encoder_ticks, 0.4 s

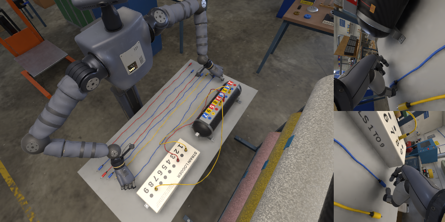R joints -13 70 -37 116 -8 -60 68, 354 -436 22, -1 -42 -91, 100 -7 2, 11, tips 17 28 107, 18 65 108, 6 44 74, -10 40 66, -22 40 59. L joints 48 82 -110 107 -13 -47 92, 352 511 11, -1 42 -91, -100 -4 -1, 44, tips 14 -6 120, 15 -87 121, 6 -44 74, -10 -41 66, -21 -39 59. Torso joints 819. Base. Camera 661 -359 978, -38 37 -85, 78 63 -8
1898,2849,1623,3372,1952,1369,2822,11,17,28,107,18,65,108,6,44,74,-10,40,66,-22,40,59,2598,2979,797,3264,1902,1510,3094,44,14,-6,120,15,-87,121,6,-44,74,-10,-41,66,-21,-39,59,819,0,0,2048

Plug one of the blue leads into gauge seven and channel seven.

1899,2842,1621,3369,1948,1368,2820,11,17,28,107,18,65,108,6,44,74,-10,40,66,-22,40,59,2592,2969,804,3278,1953,1442,3110,23,16,-20,107,16,-71,108,6,-43,74,-10,-41,66,-21,-39,59,819,0,0,2048
